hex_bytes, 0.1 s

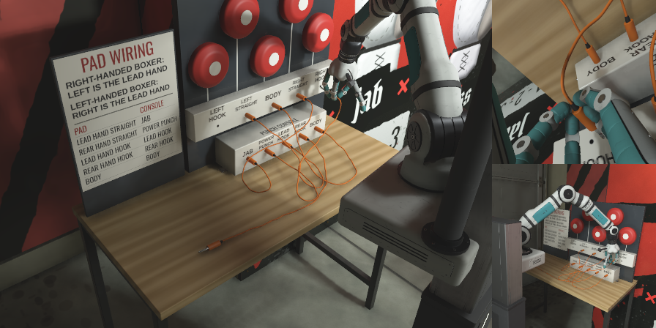R 328 754 1555, -9 98 18, -65 -20 73, 89, tips 0 -119 127, 12 -4 147, 13 14 147, -13 14 147, -11 -4 146. Base. Camera 942, 0 56 83, 100 -1 0

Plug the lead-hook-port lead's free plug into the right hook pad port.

7C582F81F89383782A881800800800800800800800800800800800800800800800800800800
